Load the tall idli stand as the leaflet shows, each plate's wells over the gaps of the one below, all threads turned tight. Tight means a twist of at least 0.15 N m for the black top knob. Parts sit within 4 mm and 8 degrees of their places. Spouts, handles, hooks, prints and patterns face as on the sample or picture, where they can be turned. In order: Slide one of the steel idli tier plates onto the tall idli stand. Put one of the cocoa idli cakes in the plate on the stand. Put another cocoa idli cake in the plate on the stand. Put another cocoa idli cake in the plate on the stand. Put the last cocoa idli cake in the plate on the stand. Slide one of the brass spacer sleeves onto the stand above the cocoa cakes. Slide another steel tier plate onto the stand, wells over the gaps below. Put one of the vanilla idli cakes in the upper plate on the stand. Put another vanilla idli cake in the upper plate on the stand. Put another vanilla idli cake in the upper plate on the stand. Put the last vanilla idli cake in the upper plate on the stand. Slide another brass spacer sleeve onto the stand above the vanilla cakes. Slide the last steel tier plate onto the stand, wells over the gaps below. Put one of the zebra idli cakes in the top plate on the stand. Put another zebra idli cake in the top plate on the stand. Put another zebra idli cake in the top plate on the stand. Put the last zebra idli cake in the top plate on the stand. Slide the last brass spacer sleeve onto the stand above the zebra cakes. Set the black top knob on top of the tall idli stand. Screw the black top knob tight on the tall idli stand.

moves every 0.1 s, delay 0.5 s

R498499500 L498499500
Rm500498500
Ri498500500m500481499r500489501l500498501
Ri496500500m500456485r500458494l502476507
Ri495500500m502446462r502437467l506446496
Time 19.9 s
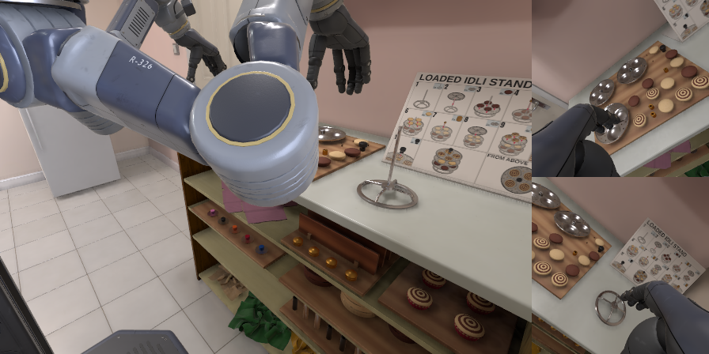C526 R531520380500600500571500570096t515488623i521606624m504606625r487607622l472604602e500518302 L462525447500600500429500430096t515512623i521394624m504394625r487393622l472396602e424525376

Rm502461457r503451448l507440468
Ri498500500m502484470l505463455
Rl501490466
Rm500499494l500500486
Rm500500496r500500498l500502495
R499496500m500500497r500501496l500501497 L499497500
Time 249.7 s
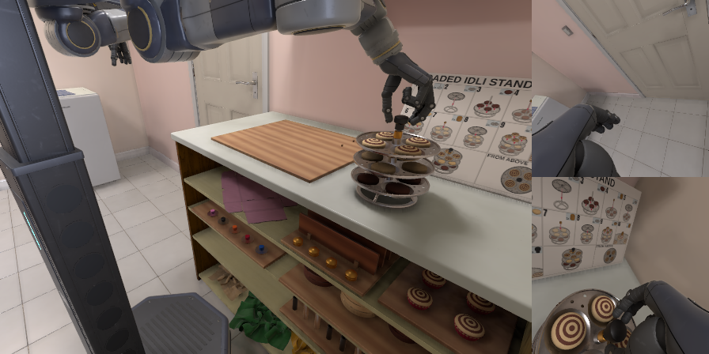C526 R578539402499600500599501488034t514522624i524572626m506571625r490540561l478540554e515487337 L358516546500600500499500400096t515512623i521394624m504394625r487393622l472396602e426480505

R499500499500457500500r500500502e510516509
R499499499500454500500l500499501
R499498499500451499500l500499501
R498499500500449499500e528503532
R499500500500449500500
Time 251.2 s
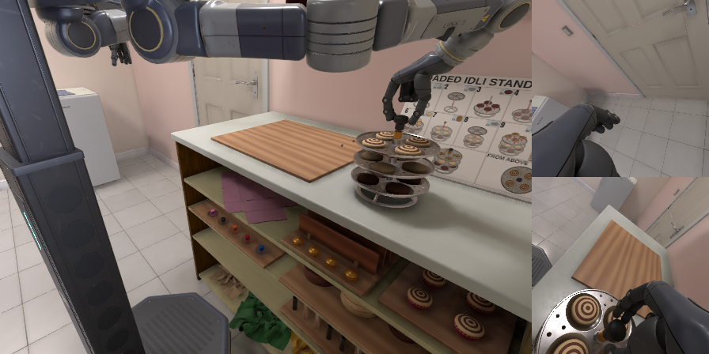C526 R578538402499600500443500582034t515522624i524572626m506572625r490540566l479539560e527497355 L358516546500600500499500400096t515512623i521394624m504394625r487393622l472396602e426480505

R499500501t500504500i500494500m500495500
Rt500504500i500496500m500495500
Rt500503500i500502500m500495500
Rt500499500m500498500
Rt500505499i499496499m500498499l500500499
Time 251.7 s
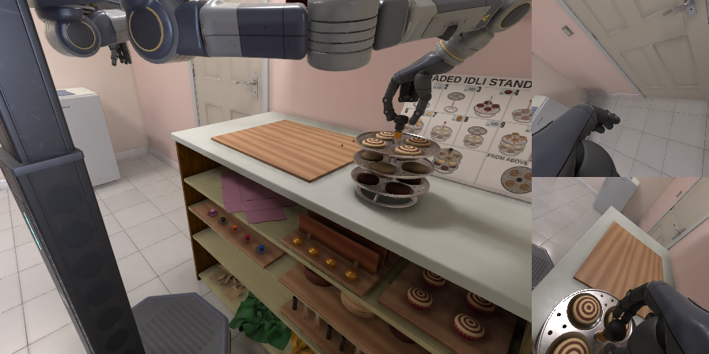C526 R578538402499600500442500581031t515523624i524569625m506570625r490540566l479539560e527497356 L358516546500600500499500400096t515512623i521394624m504394625r487393622l472396602e426480505

R499501499500503500500t501511497i499492498m500495497r500500497l501500497
R498501499500509500500t500510498i499493499m500495498
R498501499500519499500t501510498m500495498r500500497l501501497
R499502499500529499500t501512497i499493499m500494498r500500497l501500498
R499502499500540500500t502514496i499493498r500500497l500500498e477509462
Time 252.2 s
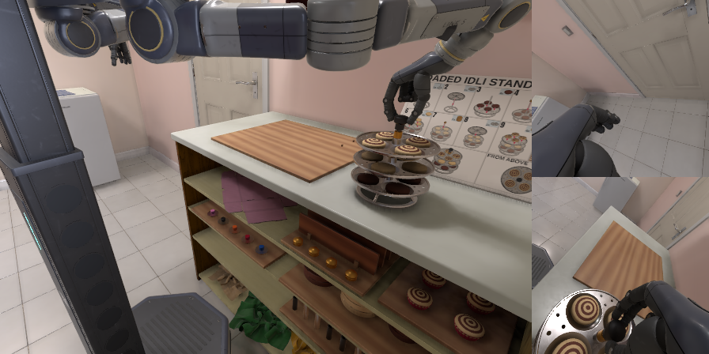C526 R578538402499600500442500581025t515526624i524568625m506565626r490540566l479539560e527497356 L358516546500600500499500400096t515512623i521394624m504394625r487393622l472396602e426480505

R499502499500549500500t502516496i499492498m500493498r500500497l500500498
R499502499500552500500r500500497l500500498e469501461
R499502499501551500500m500493497l500501498
R499502500501547500500t503515496r500501498l500501498e476485475
R499501500500544500500
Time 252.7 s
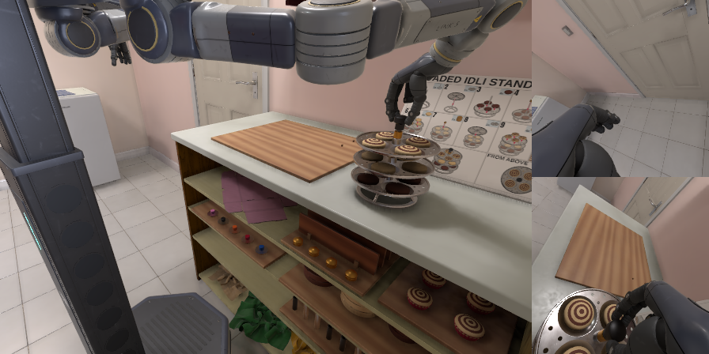C526 R578539402500600500473500596022t515528624i523565625m506565625r490540561l479539555e523500347 L358516546500600500499500400096t515512623i521394624m504394625r487393622l472396602e426480505

R498501500500542500500
R498502500500541500500r499501499l500501499
R498502500500541500500e505478507
R498502500500541500500
R499502501500544500500m499493498r500502499
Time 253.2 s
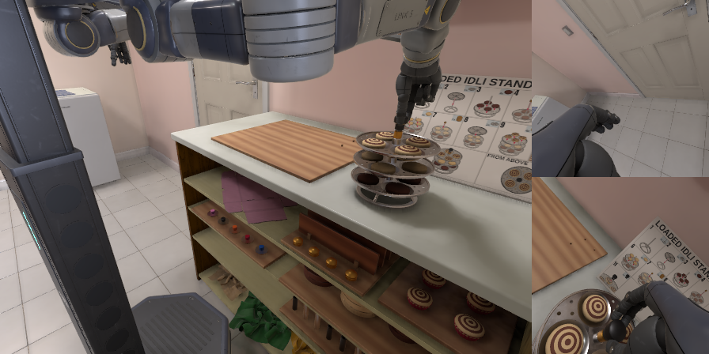C526 R578539402500600500554500584022t515528624i524565625m507564625r491540558l479540552e508498329 L358516546500600500499500400096t515512623i521394624m504394625r487393622l472396602e426480505

R499502501499547500500
R499502501499550500500e529487538
R499502500499552500500
R499501500499546500500e525496540
R499501500499537500500
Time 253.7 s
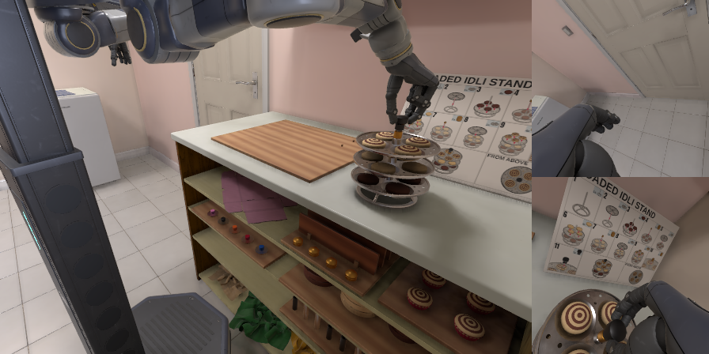C526 R578539402499600501599500514022t515528624i524565625m507565625r490541557l478542551e508485330 L358516546500600500499500400096t515512623i521394624m504394625r487393622l472396602e426480505

R499501500500526500500
R499500500500516500500
R499500500500508500500t505516496
hold
hold
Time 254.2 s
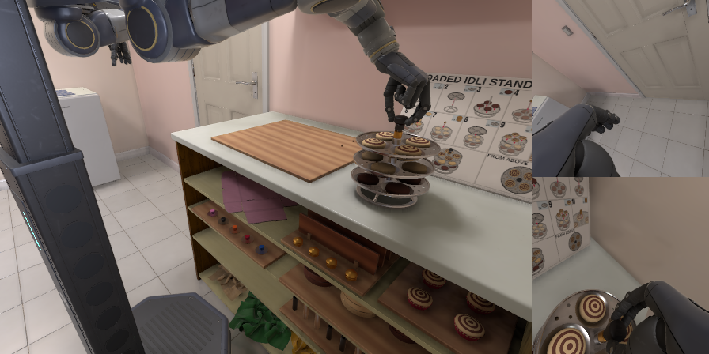C526 R578539402500600500574500433022t514528624i524565625m506565625r490543556l478542551e522480348 L358516546500600500499500400096t515512623i521394624m504394625r487393622l472396602e426480505

R500500500500498500500t503512497i499494498m500495498
R500500500500496500500t501504499i500498499m500498499
R500500500500492500500t500499500i500501500m500501500
R500500500500486500500t499498500i500502500m500502500e495496491
R499500500500477500500t500497500i500503500m500504500
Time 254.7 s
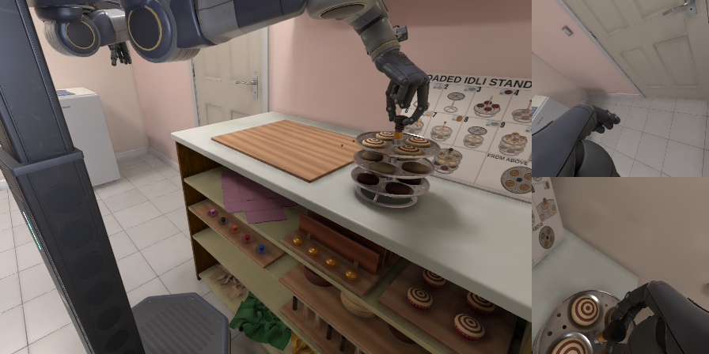C526 R578538402500600500558500419022t515528624i524565625m506564625r490543556l478542551e525481355 L358516546500600500499500400096t515512623i521394624m504394625r487393622l472396602e426480505

R499500500500468500500t500496500i500504500m500504500
R498499499500459500500i500504500m500504500r500498504l500500503e479501466
R498498498500452500500r500499503l500499503
R498498498501451500500r500498507l501498506e473511464
R499499499501453500500m501501500l500499503e475507471
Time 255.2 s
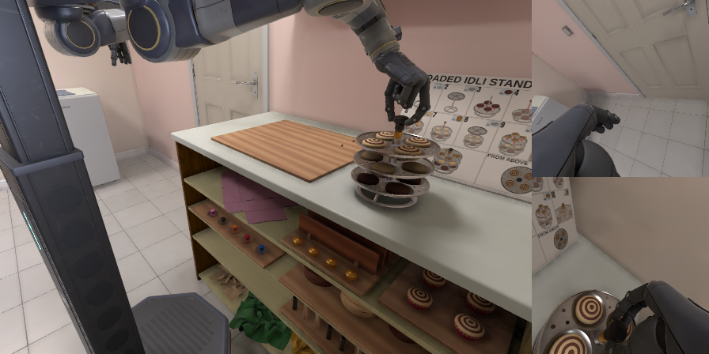C526 R578539402500600500572500430026t515526624i524567625m506567625r490543556l478542551e524480352 L358516546500600500499500400096t515512623i521394624m504394625r487393622l472396602e426480505

R499499500501456499500r500500504l500500503
R499498500501458499500r500500502l500500502
R499499499500459500500r500500502e494525491
R500499499500460500500
R500499499500460500500l501500501e508521505
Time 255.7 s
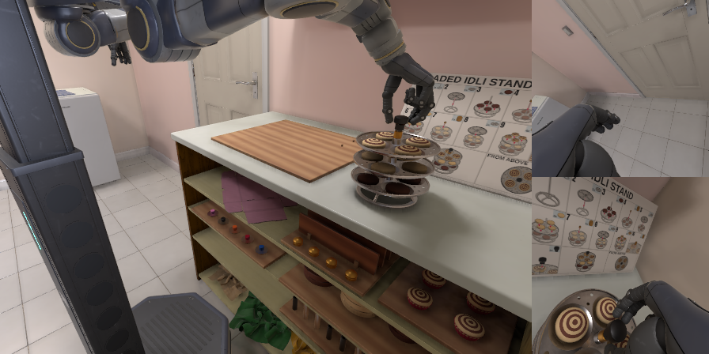C526 R578539402499600500600501505034t515522624i524571625m506571625r490541562l479540556e512482334 L358516546500600500499500400096t515512623i521394624m504394625r487393622l472396602e426480505

R499500499500457500500e512517511
R498499500500453499500l500499501
R498499500500450499500
R499499500500448500500e532502539
R499499500500450500500
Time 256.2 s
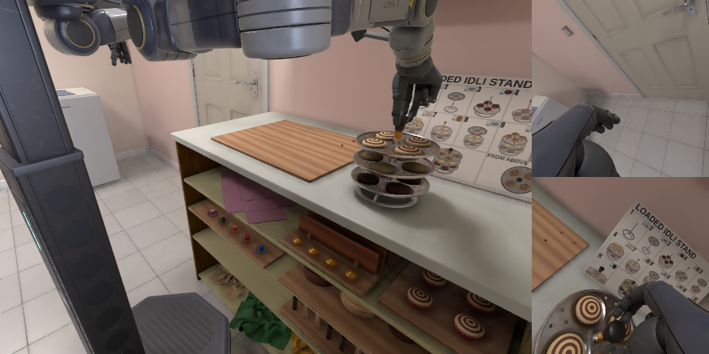C526 R578538402499600500567500574034t515522624i524571625m507572625r490540565l478540558e506493327 L358516546500600500499500400096t515512623i521394624m504394625r487393622l472396602e426480505

R499498500500458499500
R498498500500468499500e520491535
R498498499499479500500
R498499499499488500500
hold
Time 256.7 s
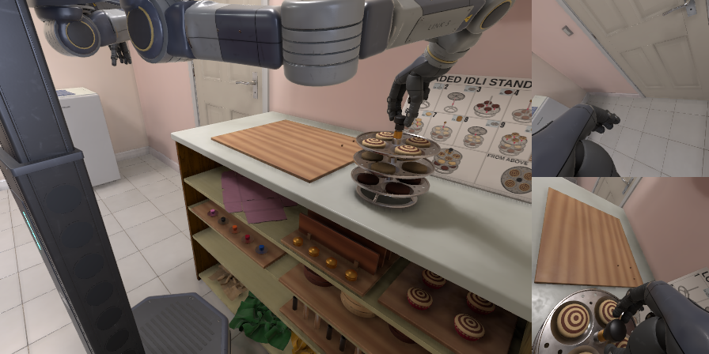C526 R578539402499600500483500599034t515522624i524571625m507572625r490540566l478539560e518499340 L358516546500600500499500400096t515512623i521394624m504394625r487393622l472396602e426480505

hold
hold
hold
Rt500505500i500496500m500495500
R499500500
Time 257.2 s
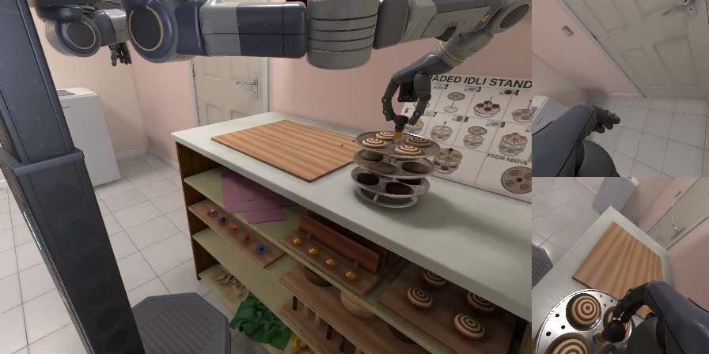C526 R578538402499600500442499581034t515522624i524571625m507572625r490540566l478539560e527496356 L358516546500600500499500400096t515512623i521394624m504394625r487393622l472396602e426480505

Ri500495500m500495500
Rt500504500i500495500m500495500
Rt500501500i500500501m500495500
Rt500502499i500499499m500499499
R498500499500504500500t501509497i499496498m499497498r500500498l501501498
R498501499500511500500t501515496i499493498m499494497r500500497
R498501499500521499500t501511497i499495499m500495498r500500497l501501497e488504475
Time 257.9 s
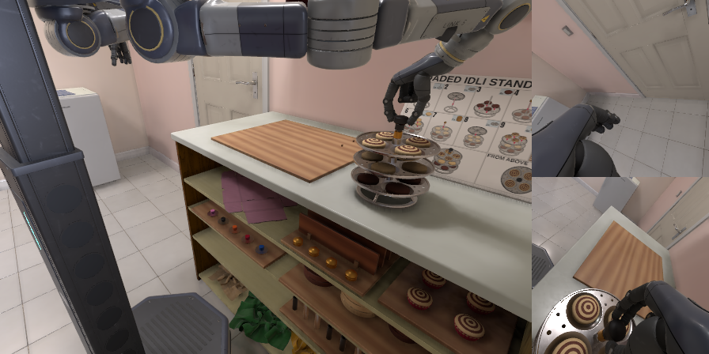C526 R579539402499600500442500581026t515526624i524568625m507567625r490540566l478539560e527496356 L358516546500600500499500400096t515512623i521394624m504394625r487393622l472396602e426480505

R498500500500531499500t502511498i499494499r500500497
R499501499500542500500t502513497m500494498r500500497l500500498
R499501499500550500500t503515496i499493498r500500497l500500498e471504459
R499500500500553500500m500493498r500500497l500500498
R498500500500552500500t503515496l500501498e473483469
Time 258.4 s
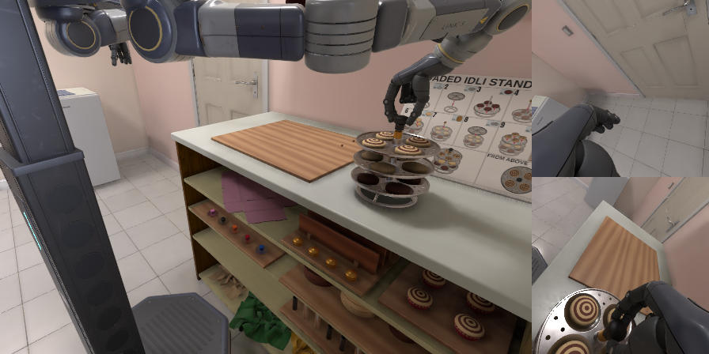C526 R578539402499600500452500588022t514528624i524566625m506565625r490540563l479540558e526497353 L358516546500600500499500400096t515512623i521394624m504394625r487393622l472396602e426480505

R498500500501546499500r500501497l500501498e477470478
R498500500501541499500
R498500500500539500500l500501498
R499501501500539500500r499501499
R499501501500538500500e506477510
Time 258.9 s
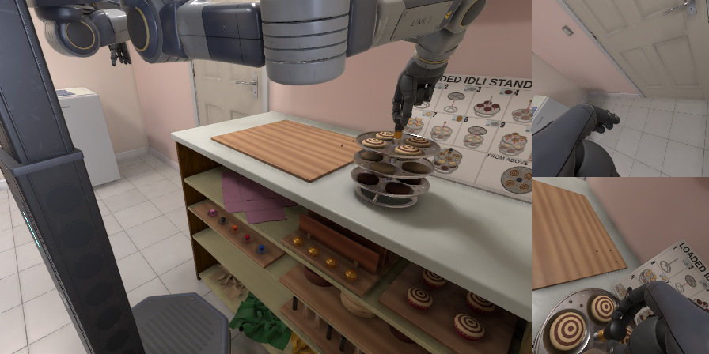C526 R578539402499600499535501594022t514528624i524565625m506565625r490540559l479540554e512499333 L358516546500600500499500400096t515512623i521394624m504394625r487393622l472396602e426480505

R498501501500540500500e514501512
R499501501500546500500t504515496r500501499e523509520
R499501501500551500500
R499501501500553500500e531493540
R500501501499551500500
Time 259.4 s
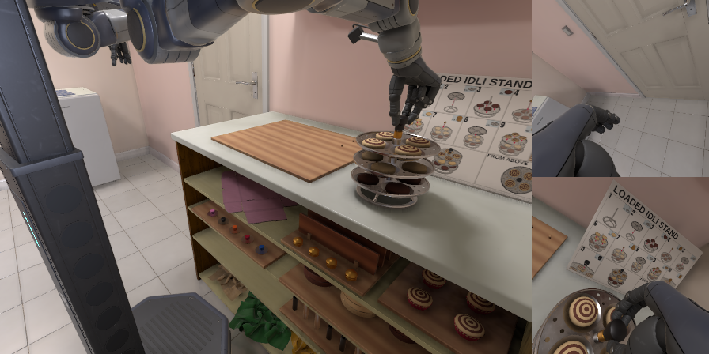C526 R578539402500600500590500543022t514528624i524565625m507565625r490542556l478542551e505481328 L358516546500600500499500400096t515512623i521394624m504394625r487393622l472396602e426480505

R500500501499545501500e525498541
R500500501500536501500
R500499501500524500500
R499499500499514500500
hold
